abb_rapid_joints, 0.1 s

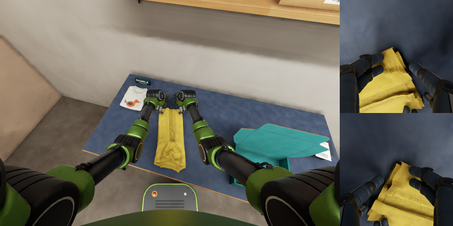R joints -13 26 60 16 -49 155, 668 -62 27, 0 0 -100, -85 -53 0, 41, tips 0 -30 145, 12 29 147, -12 29 147. L joints -14 28 58 16 -48 155, 671 50 26, -1 0 -100, 85 -53 -1, 42, tips 0 30 146, 12 -29 147, -12 -29 147. Torso joints 689. Base. Head 0 58. Camera 104 0 880, 53 0 -85, 0 -100 0
T_ROB_R: MoveAbsJ [-13.0,26.4,60.0,16.1,-49.2,154.6], vmax, fine, tool0;
T_ROB_R: g_MoveTo 41.5;
T_ROB_R: Set_thumb [0.0,-29.8,145.2];
T_ROB_R: Set_index [11.5,28.9,146.8];
T_ROB_R: Set_middle [-11.5,28.8,146.6];
T_ROB_L: MoveAbsJ [-14.1,27.6,58.0,15.7,-48.3,155.3], vmax, fine, tool0;
T_ROB_L: g_MoveTo 41.9;
T_ROB_L: Set_thumb [0.0,30.1,145.9];
T_ROB_L: Set_index [11.5,-28.9,146.9];
T_ROB_L: Set_middle [-11.5,-28.9,146.8];
Set_torso [688.7];
Set_base [0.0,0.0,0.0];
Set_head [0.1,58.0];

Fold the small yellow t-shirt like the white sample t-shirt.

T_ROB_R: MoveAbsJ [-13.1,26.7,57.9,16.5,-47.3,154.0], vmax, fine, tool0;
T_ROB_R: g_MoveTo 41.6;
T_ROB_R: Set_thumb [0.0,-29.9,145.1];
T_ROB_R: Set_index [11.5,29.0,146.7];
T_ROB_R: Set_middle [-11.5,28.9,146.5];
T_ROB_L: MoveAbsJ [-14.1,28.0,55.5,16.2,-46.3,154.5], vmax, fine, tool0;
T_ROB_L: g_MoveTo 42.1;
T_ROB_L: Set_thumb [0.0,30.2,145.9];
T_ROB_L: Set_index [11.5,-29.1,146.9];
T_ROB_L: Set_middle [-11.5,-29.0,146.8];
Set_base [0.1,0.0,0.0];
